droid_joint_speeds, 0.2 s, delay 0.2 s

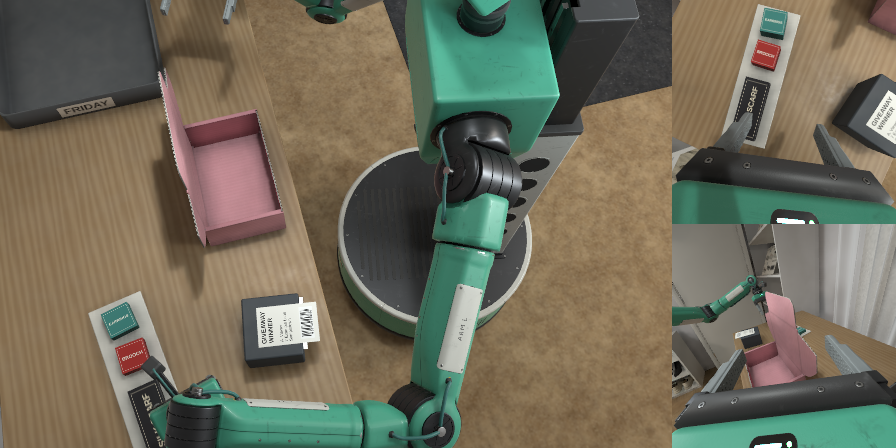R joints 33 22 0 116 -84 80 -31, 552 -146 288, 22 97 -12, 98 -22 2, 110. L joints 35 65 -11 88 -95 97 -55, 581 546 140, 25 -33 -91, -88 -46 -7, 86. Torso joints 559. Base. Camera 333 730 1310, -2 -38 -92, -100 5 0

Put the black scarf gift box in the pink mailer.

[0.00, 0.00, 0.00, 0.01, 0.00, 0.00, 0.00, 0.00, 0.71, -0.40, -0.69, -0.73, -0.74, 0.24, -0.48, 0.25, 0.000, 0.000, 0.000, 0.00]
